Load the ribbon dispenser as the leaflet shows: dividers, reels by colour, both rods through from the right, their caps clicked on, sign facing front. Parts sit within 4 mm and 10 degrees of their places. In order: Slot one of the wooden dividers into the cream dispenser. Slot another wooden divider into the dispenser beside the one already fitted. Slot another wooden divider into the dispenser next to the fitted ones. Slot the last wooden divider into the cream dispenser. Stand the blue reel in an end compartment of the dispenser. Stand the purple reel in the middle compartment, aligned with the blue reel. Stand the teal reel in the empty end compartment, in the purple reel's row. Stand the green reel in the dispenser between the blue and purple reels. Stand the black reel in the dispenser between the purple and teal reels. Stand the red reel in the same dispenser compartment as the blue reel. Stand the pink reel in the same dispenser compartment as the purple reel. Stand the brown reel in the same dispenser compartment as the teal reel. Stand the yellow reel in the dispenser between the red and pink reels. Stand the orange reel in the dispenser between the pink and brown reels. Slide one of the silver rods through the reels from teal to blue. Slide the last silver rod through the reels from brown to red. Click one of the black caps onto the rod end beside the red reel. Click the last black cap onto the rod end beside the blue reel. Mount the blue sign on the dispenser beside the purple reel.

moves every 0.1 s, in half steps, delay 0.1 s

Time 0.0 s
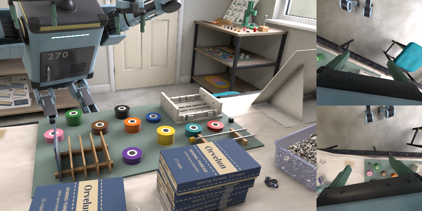C526 R396541478500600499581500558110e329516456 L472555535500600501581499558110e516524593

hold
B501501500
B505505499
B510509498
B515514496
B520519495
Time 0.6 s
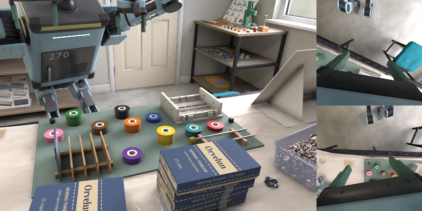C526 R399541477500600499582500558110e333516455 L475555534501600501582499558110e521524591

B524523495
B528526494
B532529493
B535531492
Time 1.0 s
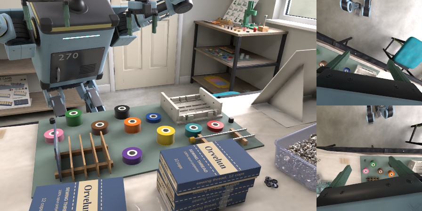C526 R412541474500600499583500556110e347516453 L489555530501600501583499556110e537524586

B537534492
B539536491
B540537491
B540537491
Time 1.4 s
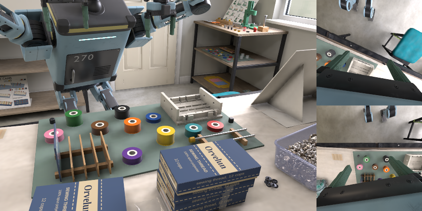C526 R431541468500600499584500554110e365516449 L510555522501600501584499554110e559524577

B540537491
B539536491
B538535492
B536533492
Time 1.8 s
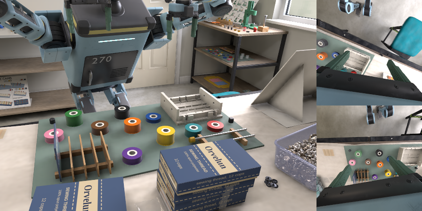C526 R451541462500600499585500552110e385516445 L531555513500600501585499552110e582524567

B534531492
B531528493
B527524494
B522521495
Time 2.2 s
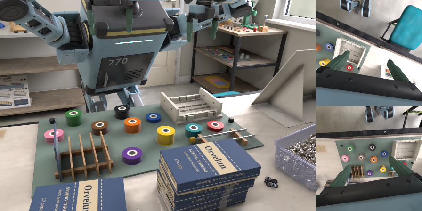C526 R468541456500600499587500550110e400516440 L549555506500600501587499550110e599524559

B518517496
B513513497
B509508498
hold
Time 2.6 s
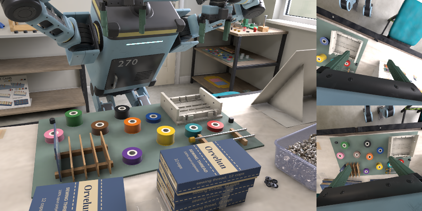C526 R476541453500600499587500549110e406516439 L557555502500600501587499549110e606524555

hold
hold
hold
hold
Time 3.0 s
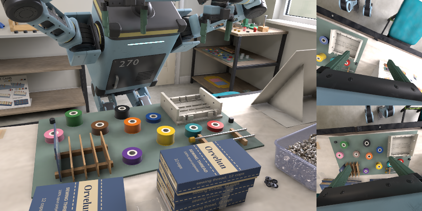C526 R476541453500600499587500549110e407516439 L557555502501600501587499549110e607524555

hold
hold
R497510492500500500460 L506512500499502499460
R494522477500502500460 L514528497496504499460
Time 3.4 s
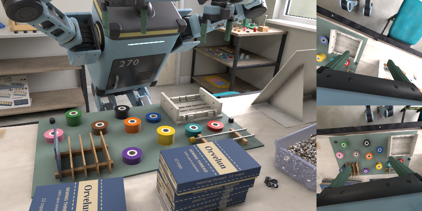C526 R476541453500600499587500549110e406517438 L558555502501600501587499549107e608525555

R493542456500504500460 L528554494493506496460
R488558438500506500460 L538574493490510496460
R486570427500506500460 L548590491489514494469
R484574422500506500460e470546490 L551594491487514493500e523552548
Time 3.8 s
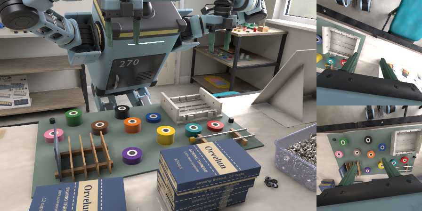C526 R475550444500600500588500547066e403523436 L563566501503600496590499545057e611531559

R483578418500506500471e473542493 L545588491489512494500
R481576419499508499500 L537574494490510496500
R481578419497508500500 L525550497492508497500
R483578418499506501500 L514526497
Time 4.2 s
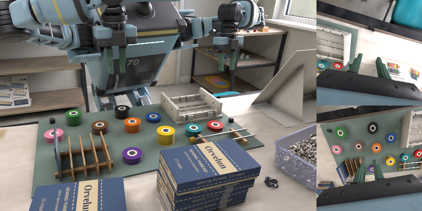C526 R471568425501600500591500542022e397535434 L573586499506599487594499535040e615543569

R483578418500506500500
R484576419499506499500 L501502499
R483576421499506499500e499524496
R484572425499508499500e503522494
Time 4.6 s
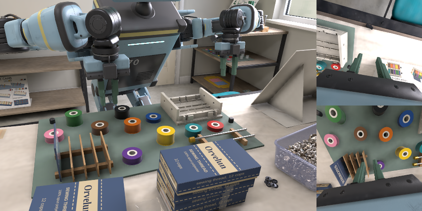C526 R467585407500600500593500538022e396543432 L575588499506599485594499534040e615544570

R488558438497506500500
R493546456499504501500
R497534475
R499526490
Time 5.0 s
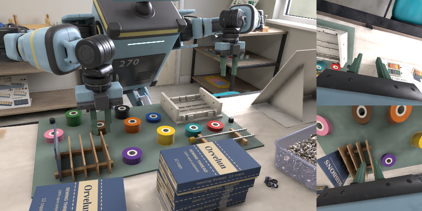C526 R465596396500600500594500534022e397546431 L575588499506599485594499534040e615544570

R501514499
hold
hold
R500500500
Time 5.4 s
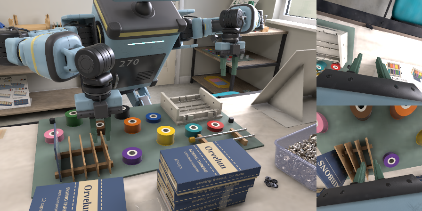C526 R465600394500600499594500534022e397548431 L575588499506599485594499534040e615544570

R500502500
R500508500
R503516500
R506530500
R510538499
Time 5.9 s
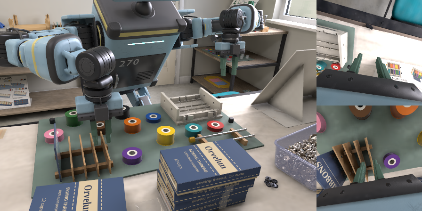C526 R466603394500600499594500534022e398550431 L575588499506599485594499534040e615544570

R507534499
R504520499499500499478
R503510500
R501504501
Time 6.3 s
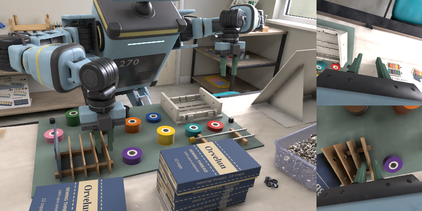C526 R467608394501600499594500534005e398552430 L575588499506599485594499534040e615544570

R500502500
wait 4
R500490500
R500474500
R501448501
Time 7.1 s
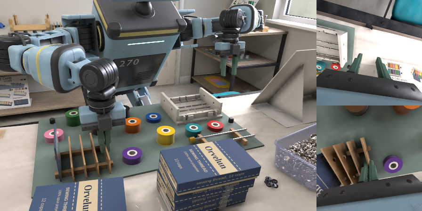C526 R467608394501600499594500534003e398552430 L575588499506599485594499534040e615544570

R506432506
R518436518e508468500
R534454534
R554474551
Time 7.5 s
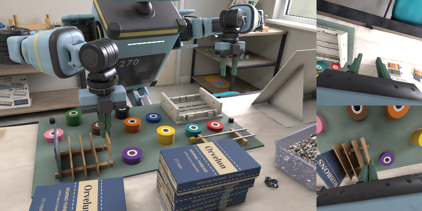C526 R469595396501600499594500534003e399546431 L575588499506599485594499534040e615544570

R568486565499500499500
R575492572
R577494573e549486493
R578496575e557482494
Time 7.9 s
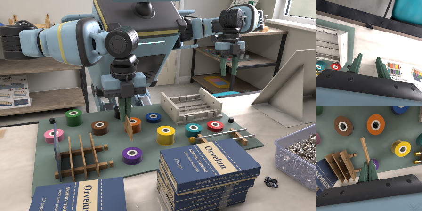C526 R482591409501600498594500534003e407544429 L575588499506599485594499534040e615544569

R578494575499500499500
R578496575
R577494573
R575496575
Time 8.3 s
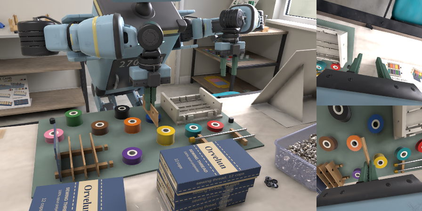C526 R499590426501600497594500534003e421541428 L575588499506599485594499534040e615544569

R578494575
R578494575499500499500e579484514
R578494575e582484520
R575494575e585486525
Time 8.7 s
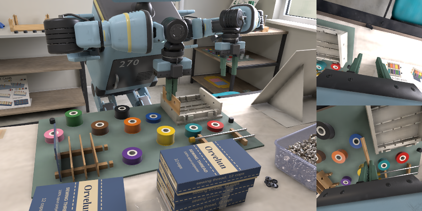C526 R517589444502600496594500534003e443537431 L575588499506599485594499534040e615544569

R575496575499498499500
R578494575
R578494575499500499500
R574494570
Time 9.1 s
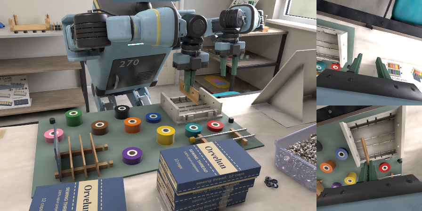C526 R531588458502600495594500534003e457536437 L575588499506599485594499534040e615544569

R565496565
R550506549
R534518534
R518532516
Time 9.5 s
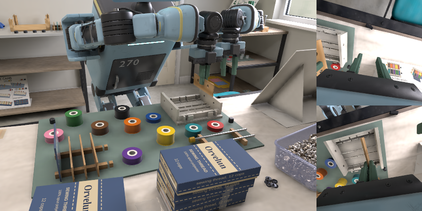C526 R546588473502600495594500534003e474537447 L575588499506599485594499534040e615544569

R506542506
R500538500e500510497
R500526500499500499500e499502499
R500510500e499502499
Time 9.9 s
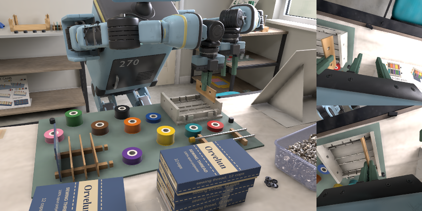C526 R548596474502600495594500534003e475539447 L575588499506599485594499534040e615544570

hold
hold
hold
R500510500
R503518500499498501500
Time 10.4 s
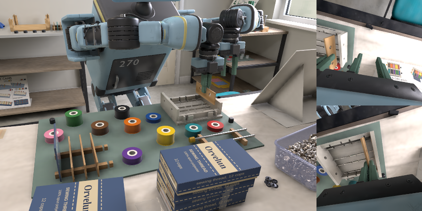C526 R548597474503600494594499534003e475540447 L575588499506599485594499534040e615544570

R503518500
R501514501
R496508501
R493504499
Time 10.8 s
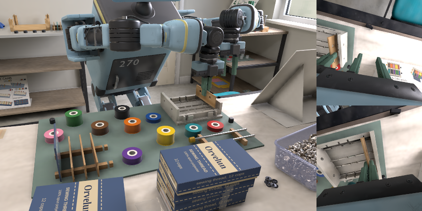C526 R548601475502600494594500535003e476541447 L575588499506599485594499534040e615544570

R494502500503500500500
R497504503503500503500
R497506503504498504500
R500506500506498503500
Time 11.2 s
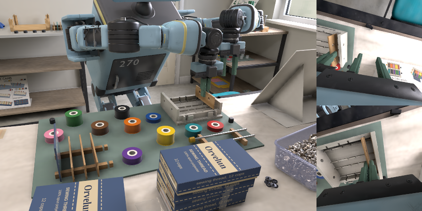C526 R547601475502600495594500534003e476542447 L575588499506599485594499534040e615544570

R503504500506500503500
R506504503
R503506500
R499508499
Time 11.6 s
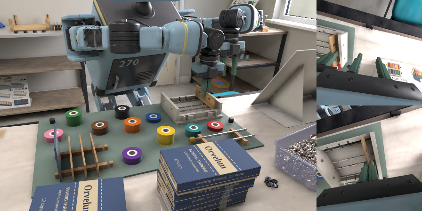C526 R548602475500600498594501534003e476543447 L574588499506599485594499534040e615544569

hold
hold
hold
R500508500
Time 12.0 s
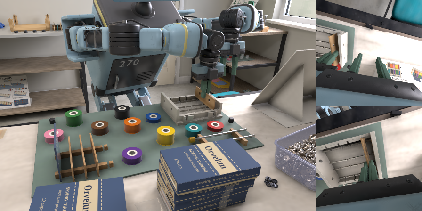C526 R548602475500600499594500534003e476544447 L575588499506599485594499534040e615544570

R501516499
R501518499503500500500
R501516499503500500510
hold
